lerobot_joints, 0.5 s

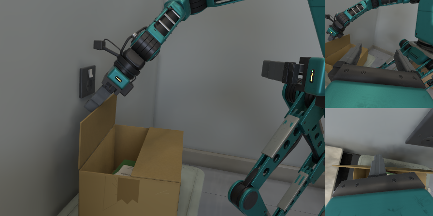R joints 69 42 -101 73 36 -49 -94, 612 -341 593, 57 -26 -78, -42 -91 0, 0. L joints 29 29 -32 83 124 -90 97, 391 65 756, -39 -92 -7, -92 39 2, 94. Torso joints 18. Camera 857 366 811, -53 -80 -27, -85 53 9
{"right_j1.pos": 69.2, "right_j2.pos": 42.5, "right_j3.pos": -101.3, "right_j4.pos": 73.3, "right_j5.pos": 36.5, "right_j6.pos": -49.3, "right_j7.pos": -93.9, "right_grip.pos": 0, "left_j1.pos": 29.2, "left_j2.pos": 28.8, "left_j3.pos": -31.7, "left_j4.pos": 83.0, "left_j5.pos": 124.0, "left_j6.pos": -89.7, "left_j7.pos": 96.8, "left_grip.pos": 100, "t1.pos": 18.4}

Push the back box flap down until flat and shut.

{"right_j1.pos": 60.4, "right_j2.pos": 42.4, "right_j3.pos": -102.6, "right_j4.pos": 86.4, "right_j5.pos": 17.0, "right_j6.pos": -59.0, "right_j7.pos": -74.4, "right_grip.pos": 0, "left_j1.pos": 29.2, "left_j2.pos": 28.8, "left_j3.pos": -31.7, "left_j4.pos": 83.0, "left_j5.pos": 124.0, "left_j6.pos": -89.7, "left_j7.pos": 96.8, "left_grip.pos": 100, "t1.pos": 18.3}
